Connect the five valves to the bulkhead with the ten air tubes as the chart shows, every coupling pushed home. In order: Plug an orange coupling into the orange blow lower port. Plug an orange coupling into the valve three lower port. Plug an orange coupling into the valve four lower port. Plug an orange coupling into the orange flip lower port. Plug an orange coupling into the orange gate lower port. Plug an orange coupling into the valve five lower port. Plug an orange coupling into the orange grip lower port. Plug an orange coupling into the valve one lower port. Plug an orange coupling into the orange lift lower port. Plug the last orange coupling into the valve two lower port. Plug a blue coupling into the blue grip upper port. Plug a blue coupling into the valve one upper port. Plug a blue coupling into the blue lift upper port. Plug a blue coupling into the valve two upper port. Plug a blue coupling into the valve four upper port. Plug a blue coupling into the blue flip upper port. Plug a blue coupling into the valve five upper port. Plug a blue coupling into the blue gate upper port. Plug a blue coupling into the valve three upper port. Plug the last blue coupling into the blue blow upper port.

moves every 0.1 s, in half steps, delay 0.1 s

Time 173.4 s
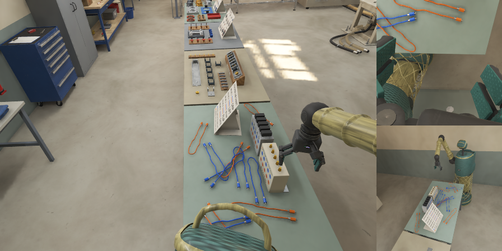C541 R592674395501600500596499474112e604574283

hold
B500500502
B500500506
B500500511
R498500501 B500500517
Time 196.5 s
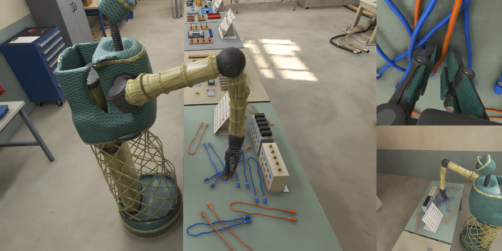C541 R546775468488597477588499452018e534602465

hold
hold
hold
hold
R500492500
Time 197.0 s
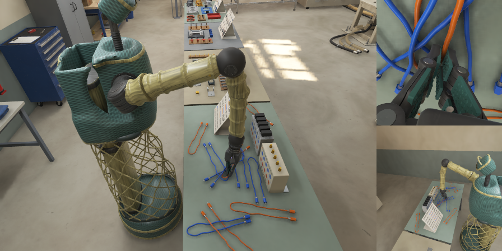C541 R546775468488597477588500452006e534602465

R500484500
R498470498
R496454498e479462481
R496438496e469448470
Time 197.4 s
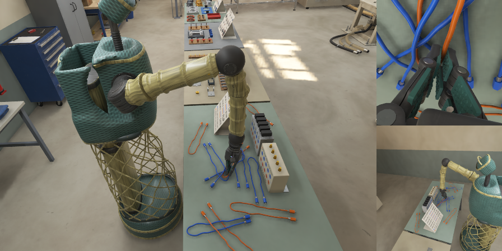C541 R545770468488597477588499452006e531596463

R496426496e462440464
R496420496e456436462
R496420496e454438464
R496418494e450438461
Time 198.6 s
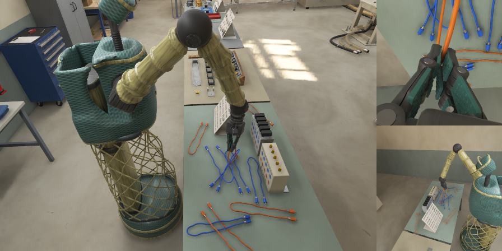C541 R544713464489597477588499452006e493556439

R498402496e429458472
R498404498e431462475
R498406498
R498414496
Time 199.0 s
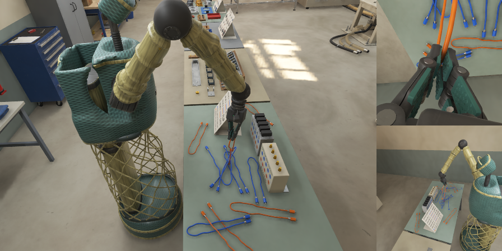C541 R543692463489597477588499452006e478548433

R498428498
R500450500
R502468500500500500500
R502486500e491500490
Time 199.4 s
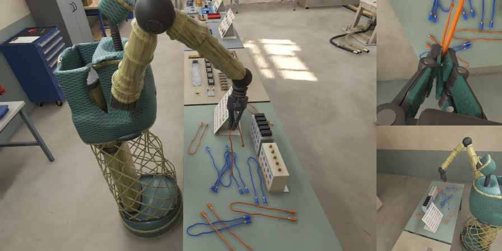C541 R542678463488597477588499452006e470544432

hold
hold
hold
hold
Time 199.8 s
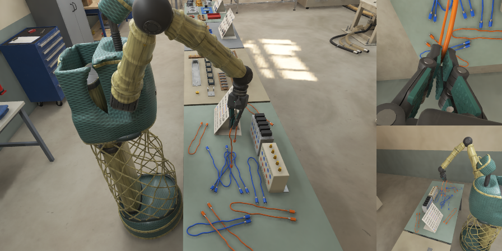C541 R543677462488597477588499452006e469544431

hold
hold
hold
hold
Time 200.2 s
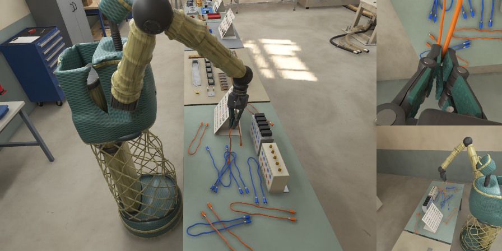C541 R543677462489597477588499452006e469544431

hold
hold
hold
hold
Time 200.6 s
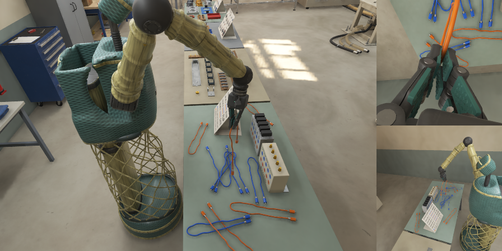C541 R543677462489597477588499452006e469544431

R503500510
R507500524
R514502543500502500500
R521506559
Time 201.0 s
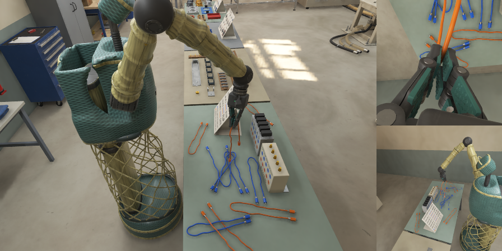C541 R544677466488597477588499452006e472544435

R528508576500502500500
R534508588e551508557
R534506590502504500500e549510557
R534508590e549512559
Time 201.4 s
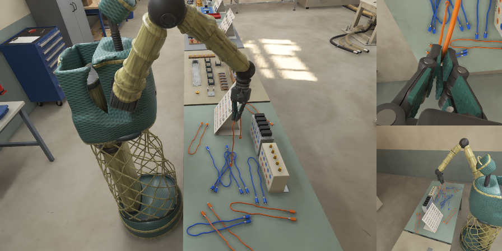C541 R550679483488596477587499451006e483545448

R532510588502504498500e547514558
R530514584e545516558
R523528565e542518550
R516544547502502500500e542524540
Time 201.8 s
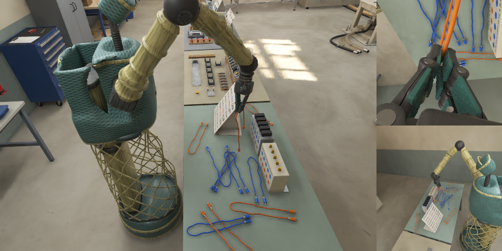C541 R557682501487597477586499449006e493548461

R507560524e543528528
R500574506e541530520
R494582492500500498500e539532516
R491584488e539534514
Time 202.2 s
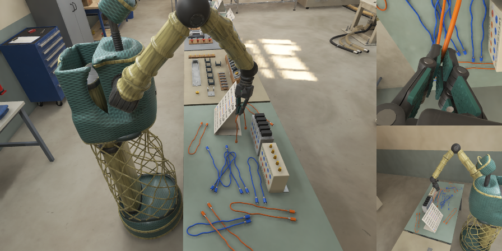C541 R558697505487597478585500448006e502555466

R487582481e535534512
R485582477e534534510
R481578471e532534508
R478576467e532532508
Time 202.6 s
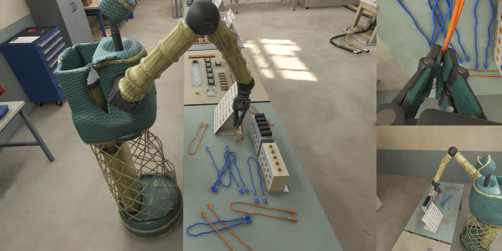C541 R555715501487597478585499448006e510563468

R478576465e532534508
R478574467e532536510
R476574465e531538512
R476574463e531540514
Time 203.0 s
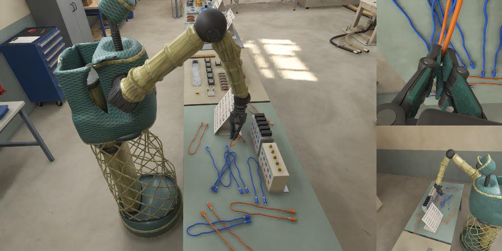C541 R551732493487597478585499448006e517571470

R478572463e529540513
R476568463e529540513
R474564461e527538515
R474562461e527540517
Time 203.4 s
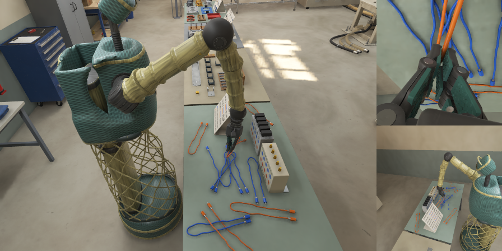C541 R546747485487597478585500448006e524579473

R474560463e525540517
R478556465e525540519
R481552471e523540521
R483546475e521538521
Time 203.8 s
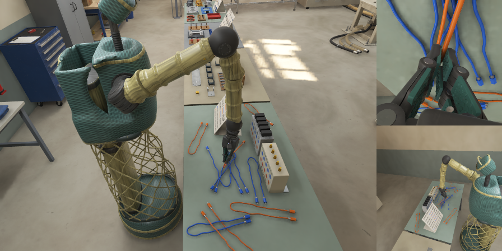C541 R541761477487597478585500448006e529588476

R487538481e517532519
R493528488e513526517
R494520492e509518512
R496512496e506512508
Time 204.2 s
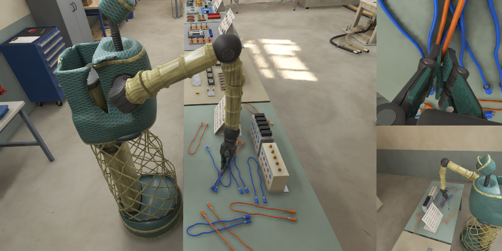C541 R539769473487597478585499448006e532594479

Re502504504
R498502500
R498500500
hold
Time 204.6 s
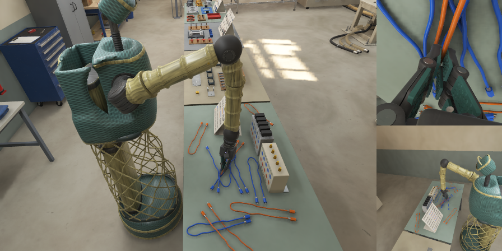C541 R538770473487597478585499448006e533595479

hold
R500500500498500500523
hold
hold
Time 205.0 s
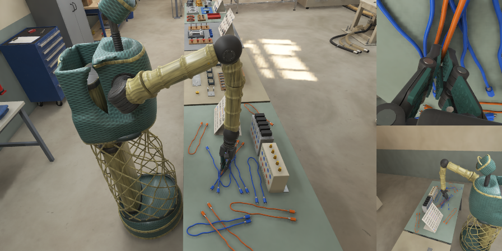C541 R538770473487597477585499448014e533595481

hold
R498498500
R498492502
R500480502
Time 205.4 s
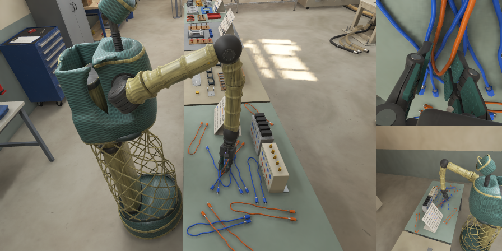C541 R538769473487597477585499448029e533594481

R506460508502500500500
R511440517504500498500
R521424529508502494500e461436448
R532416546512502493500
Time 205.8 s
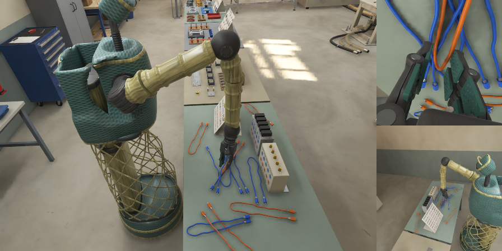C541 R540759475489597479585499448029e526584474

R545416564514502493500
R554424579514502493500
R562434589514500491500
R563442595514500491500
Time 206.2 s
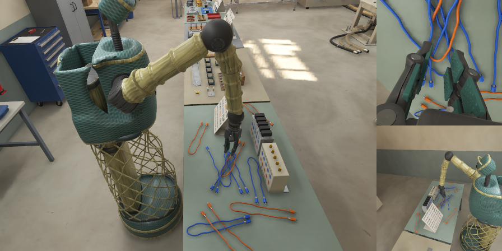C541 R550742490495599489585499447029e518573465

R565444597514502491500e491492482
R563446593516504491500e495498484
R558452583514502493500e496498494
R548460572512502493500e500500502
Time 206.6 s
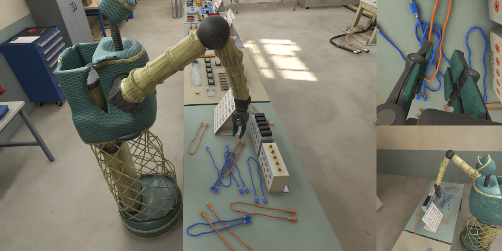C541 R563730510501600500584499445029e517571464

R533472554508502494500e502500502
R520482535
R511492517504500498500
hold
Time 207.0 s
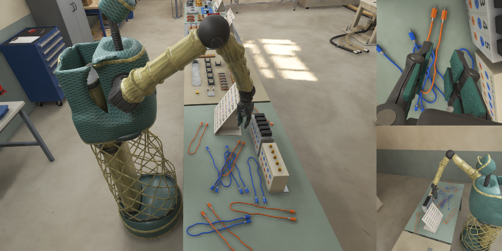C541 R570724521504600504583499444029e517572464

R500500500
hold
R498500502500500500495
R500512500
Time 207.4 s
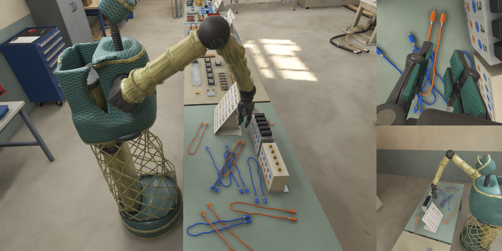C541 R570724521504600506583499445029e517572464

R502526502500498500500
R504550506500496500500
R508568508498496500500
R507582510498494500500
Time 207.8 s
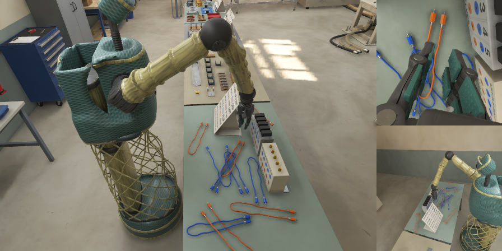C541 R571732521504600506584500446024e523578469

R507588510500494498500
R505590510500494498500
R507588510500494500500e539570530
R507588510500496500500e535570526
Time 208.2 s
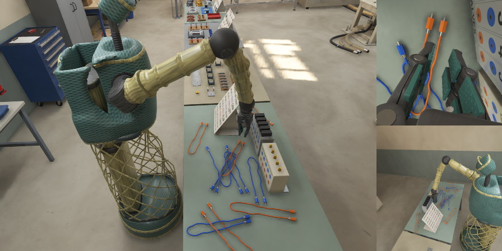C541 R573751524504600505587499450024e531592476

R506584508500496498500e531566530
R504574506e525556529
R500562504e519546525
R500546502e513534521
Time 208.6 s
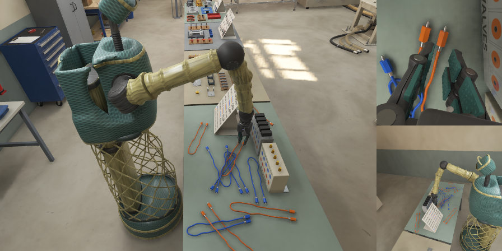C541 R574769525504600505588499452024e537605481

R500532500e509524516
R500520500e505514510
R500510500e502506506
Re500502504
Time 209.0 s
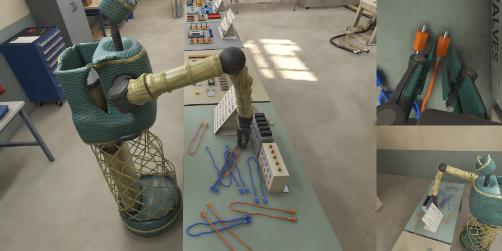C541 R574775526504600505588499452024e539609483

hold
hold
hold
R500502500
R498504500
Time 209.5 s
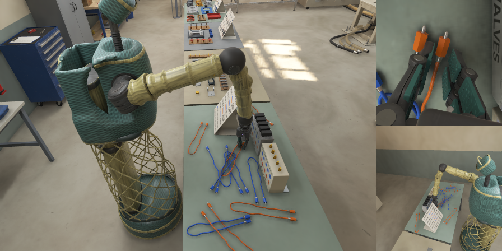C541 R574776525504600505588499452024e539609484

R498506500
R500506500
R500506500
R500500500
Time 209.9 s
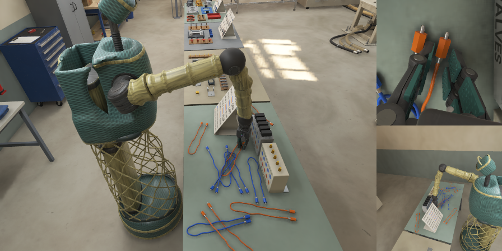C541 R574777525504600505588499452024e539610484

hold
hold
hold
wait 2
R500500500500500500477
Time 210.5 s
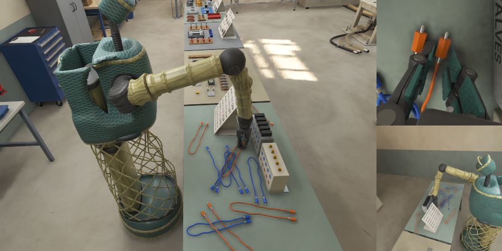C541 R574777525504600505588499452024e539610484

hold
hold
hold
hold
hold
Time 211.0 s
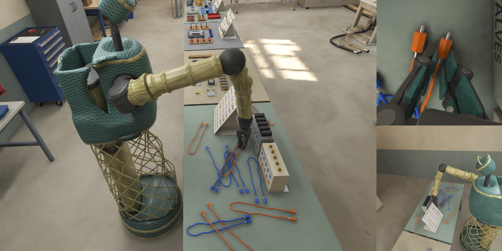C541 R574777525504600505588499452015e539610484

R498492500
R498480498
R494458492500504500500
R489434481500508500500
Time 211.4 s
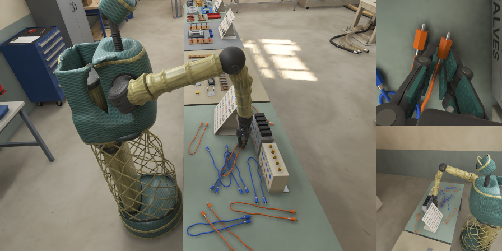C541 R573772524504600505587499451015e537606483

R482410469500512500500
R476394459500516502500
R472384453500520502500e445402435
R471382448500522502500
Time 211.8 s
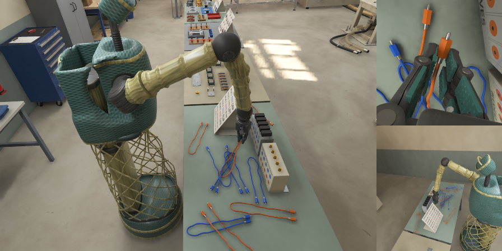C541 R569751516505600505581499441015e528586474

R473382443500522502500
R475388441500526502500
R485406433500534502500
R500426420500544502500
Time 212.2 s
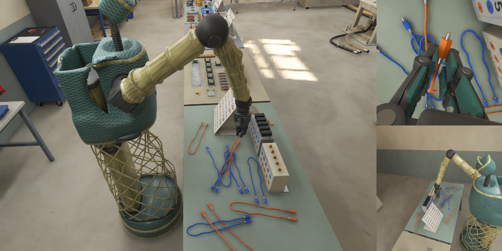C541 R564727502506600504567499426015e512567461

R517452403500554502500
R531472391498564502500e472484459
R538488388498566502500e486498465
R536504390498560500500
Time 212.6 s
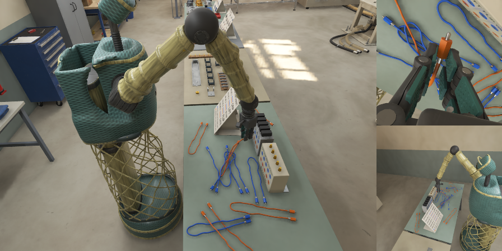C541 R569720480506600502528500404015e505562450

R531528397498548500500
R527554407498534500500
R522584415498518500500
R518602421
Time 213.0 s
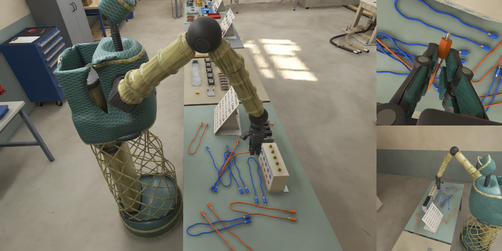C541 R575730459506600500502499400015e510571444

R516610427
R515608435500500498500
R513600449e538586466
R512590465e535578480
